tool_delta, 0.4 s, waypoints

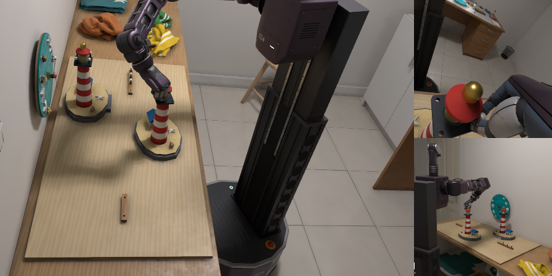R -15 795 1108, 7 99 12, 89 0 -46, 0, tips 12 32 105, 14 46 106, 6 38 54, -8 35 49, -18 35 44. Base. Camera 1032, 11 64 76, 99 -17 0

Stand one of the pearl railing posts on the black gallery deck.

R499500505t501508497i501492497m500500500r500500500l500500500 B500500500
